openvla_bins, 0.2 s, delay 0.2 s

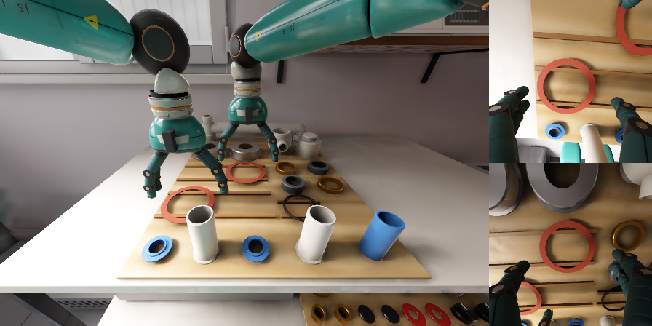R 9 -21 433, 1 87 49, 100 -2 1, 124, tips 0 -71 145, 12 70 146, -12 70 146. L -113 51 331, -2 86 50, 100 0 2, 124, tips 0 71 146, 12 -70 147, -12 -70 147. Base. Head 0 30. Camera 269, 0 -87 -50

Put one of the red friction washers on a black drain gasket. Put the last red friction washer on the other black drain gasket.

126 130 132 128 128 128 246 128 129 129 128 126 129 128 127 129 128 128 128 128 128 128 250 128 128 128 128 128 128 128 128 128 128 128 128 128 128
